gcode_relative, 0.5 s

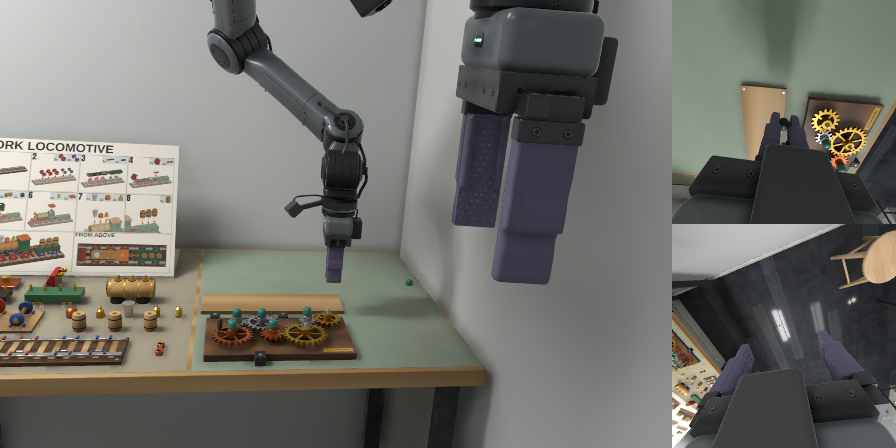R 303 -437 414, 0 0 -100, 0 -100 0, 94. L 242 342 84, 0 0 -100, 5 -100 0, 14. Base. Camera 192 -791 514, 4 96 -28, 100 -2 7

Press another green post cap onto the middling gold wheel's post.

T2 G91 G1 X-8.6 Y-74.1 Z-4.5 A0.1 B0.0 C5.1 S0.0
